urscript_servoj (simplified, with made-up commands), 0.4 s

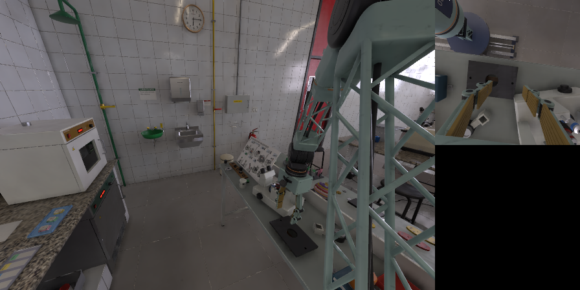R joints 36 24 127 0 28 54, 496 -342 116, 1 0 -100, 100 0 1, 91. Torso joints 65. Base. Camera 68 180 713, 88 -30 -37, -32 -95 0
servoj([0.6348, 0.4265, 2.2143, 0.0030, 0.4915, 0.9365])
rq_move(123)
set_torso([0.065])
set_base([0.000, 0.000, 0.0000])

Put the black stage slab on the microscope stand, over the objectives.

servoj([0.6349, 0.4366, 2.2182, 0.0033, 0.4774, 0.9362])
